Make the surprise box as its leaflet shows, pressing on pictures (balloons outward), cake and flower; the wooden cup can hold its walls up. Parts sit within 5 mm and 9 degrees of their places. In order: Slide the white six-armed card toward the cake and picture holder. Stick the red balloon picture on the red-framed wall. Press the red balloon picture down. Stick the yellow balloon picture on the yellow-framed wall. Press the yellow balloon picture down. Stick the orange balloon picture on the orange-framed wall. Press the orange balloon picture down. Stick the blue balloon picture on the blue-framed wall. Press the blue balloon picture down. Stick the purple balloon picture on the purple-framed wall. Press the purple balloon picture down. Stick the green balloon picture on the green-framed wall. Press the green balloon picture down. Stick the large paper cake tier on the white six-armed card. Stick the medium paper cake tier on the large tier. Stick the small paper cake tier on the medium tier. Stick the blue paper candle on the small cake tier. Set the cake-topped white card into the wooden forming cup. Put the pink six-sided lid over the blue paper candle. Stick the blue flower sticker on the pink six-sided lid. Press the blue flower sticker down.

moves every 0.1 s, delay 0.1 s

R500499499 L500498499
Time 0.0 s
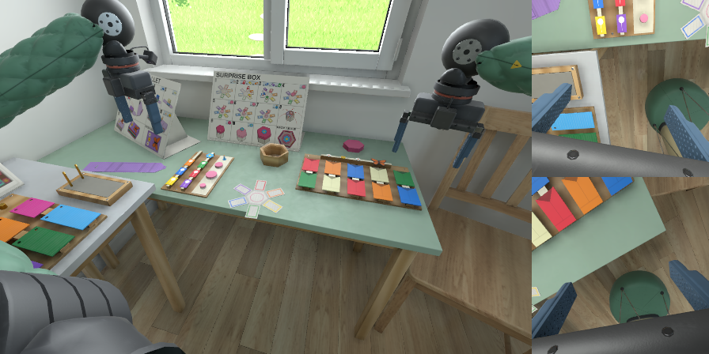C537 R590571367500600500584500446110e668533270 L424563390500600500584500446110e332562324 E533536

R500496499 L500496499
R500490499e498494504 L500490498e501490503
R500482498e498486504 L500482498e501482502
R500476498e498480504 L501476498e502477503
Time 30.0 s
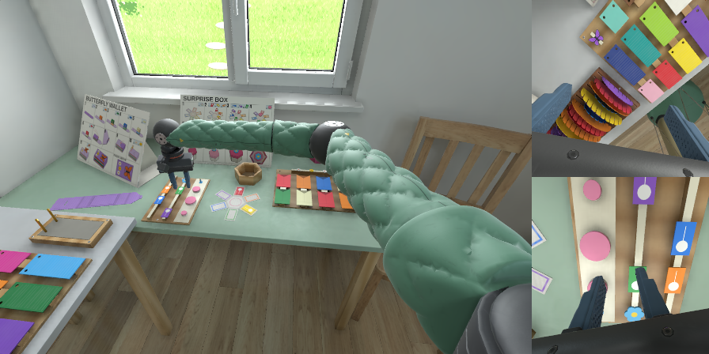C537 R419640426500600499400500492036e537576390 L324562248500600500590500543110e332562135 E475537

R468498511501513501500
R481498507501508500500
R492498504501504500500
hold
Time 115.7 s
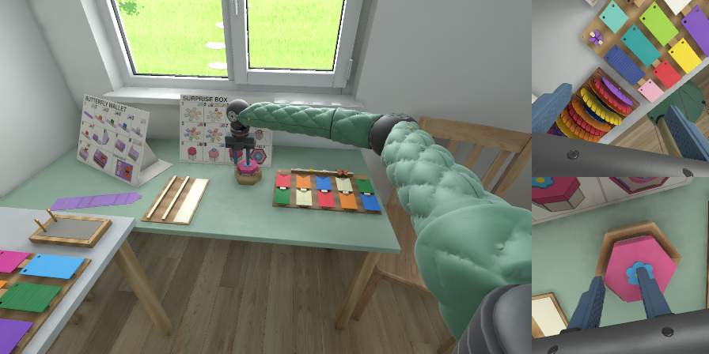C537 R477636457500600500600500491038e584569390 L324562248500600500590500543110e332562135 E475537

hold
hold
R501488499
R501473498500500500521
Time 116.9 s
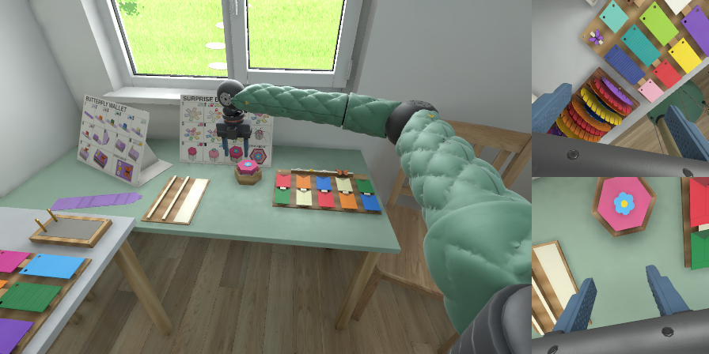C537 R475614435500600501600500491059e593561389 L324562248500600500590500543110e332562135 E475537

R500500489e497498501
Re496500501
hold
hold
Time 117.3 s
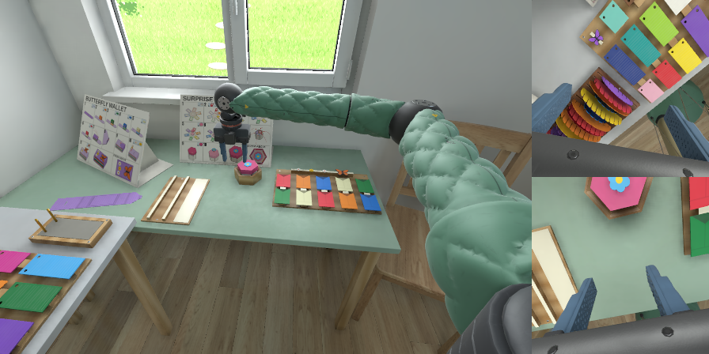C537 R474615429500600500600500491059e594561388 L324562248500600500590500543110e332562135 E475537

hold
hold
hold
hold
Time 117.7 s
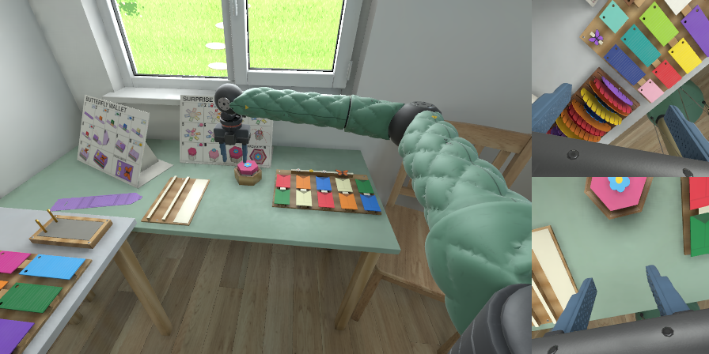C537 R474615429500600500600500491059e594562388 L324563248500600500590500543110e332562134 E475537

hold
hold
hold
hold
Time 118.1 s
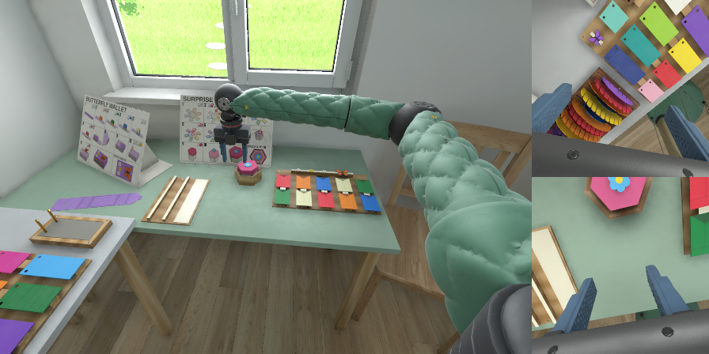C537 R474615429500600500600500491059e594562388 L324563248500600500590500543110e332562134 E475537

hold
hold
hold
hold
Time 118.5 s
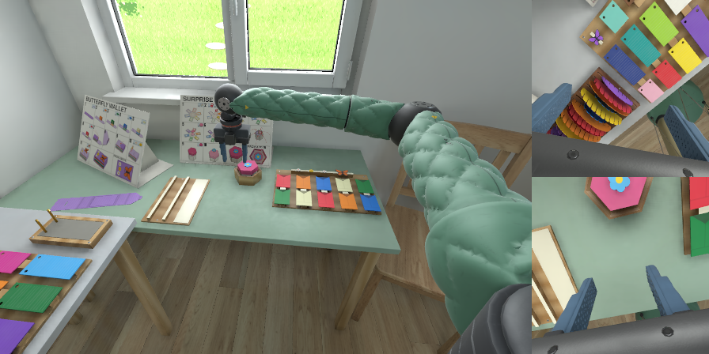C537 R474615429500600500600500491059e594562388 L324563248500600500590500543110e332562134 E475537

done
